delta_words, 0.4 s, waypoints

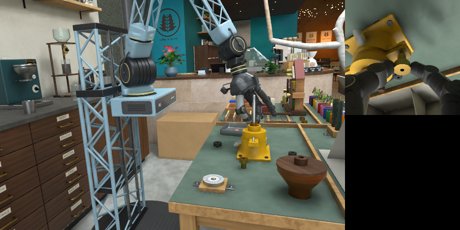R 291 238 940, 24 95 -21, 75 -4 66, 21, tips 0 -24 175, 30 97 175, 0 20 177, -30 97 175. Camera 349, -1 21 98, 100 6 0

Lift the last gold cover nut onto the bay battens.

R up 3 away 1 tipaway 0 close 15t500518493i500498501m500473488r500497501
